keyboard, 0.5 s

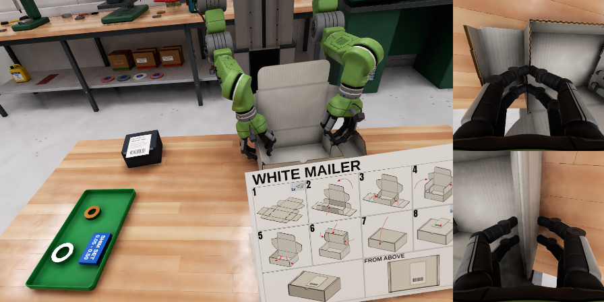R 58 567 673, 25 97 1, -97 25 -6, 30, tips 18 -24 146, 18 22 145, -18 22 145, -18 -23 146. L 285 522 655, -14 99 -3, -99 -14 -6, 0, tips 18 6 145, 18 -4 145, -18 -7 146, -18 2 145. Base. Camera 601, -6 63 77, 99 10 0

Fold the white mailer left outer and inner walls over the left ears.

R> a5 f4 x23 thumb 0 5 -1 index 0 -5 -1 middle 0 -6 -1 ring 0 7 -2
